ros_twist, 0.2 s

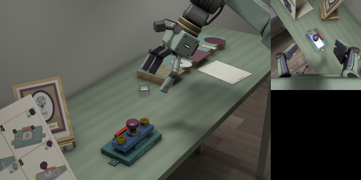R 460 348 202, 30 48 -83, 85 -53 0, 110. Base. Camera -106 1023 660, 60 -64 -48, -74 -67 -4

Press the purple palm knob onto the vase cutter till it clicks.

twist: {linear: {x: 0.000, y: -0.004, z: 0.004}, angular: {x: 0.00, y: 0.00, z: 0.00}}
gripper: {position: 0.120}
cmd_vel: {linear: {x: 0.000, y: 0.000}, angular: {z: 0.00}}
